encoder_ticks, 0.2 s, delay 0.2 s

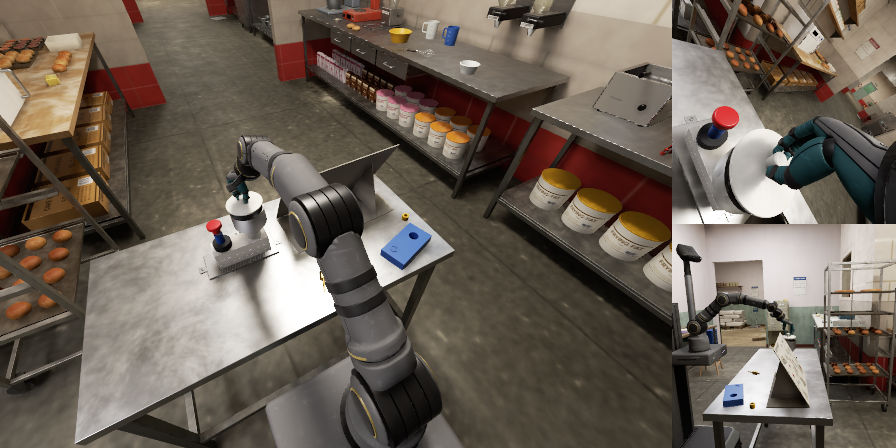R joints -1 41 3 64 13 40 -25, 659 73 1033, -1 0 -100, 94 35 -1, 13, tips 13 25 104, 20 52 105, 5 50 105. Torso joints 578. Base. Head -28 46. Camera 11 121 1551, 61 -33 -72, -47 -88 0
2039,2519,2085,2778,2198,2504,1761,13,13,25,104,20,52,105,5,50,105,578,0,0,2048,1728,2576

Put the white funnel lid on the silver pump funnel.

2042,2519,2086,2782,2200,2496,1758,0,13,41,99,19,45,102,5,41,101,578,0,0,2048,1728,2576
